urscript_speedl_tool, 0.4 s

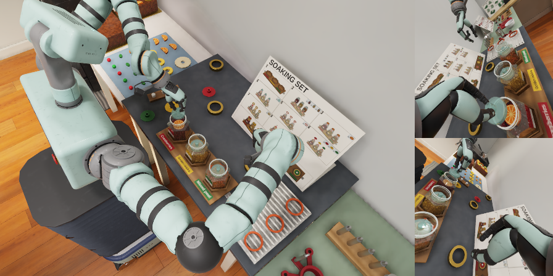R 166 693 401, 0 100 0, -10 0 99, 11, tips 13 23 105, 13 56 106, 6 37 62. L -90 734 590, 0 100 0, -96 0 28, 4, tips 13 -28 104, 13 -52 105, 6 -38 53. Base. Camera 1745, 2 84 54, 100 -2 0

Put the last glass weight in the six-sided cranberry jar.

speedl(in_tool([0.000, 0.000, 0.000, 0.00, 0.00, 0.00]), a=5) # right
rq_move(221) # right
set_thumb([0.000, 0.000, 0.000]) # right
set_index([0.000, 0.000, 0.000]) # right
set_middle([0.000, 0.000, 0.000]) # right
speedl(in_tool([0.014, 0.005, 0.013, 0.01, 0.01, 0.02]), a=5) # left
rq_move(255) # left
set_thumb([0.000, 0.000, 0.000]) # left
set_index([0.000, 0.000, 0.000]) # left
set_middle([0.000, 0.000, 0.000]) # left
set_base([0.000, 0.000, 0.000])
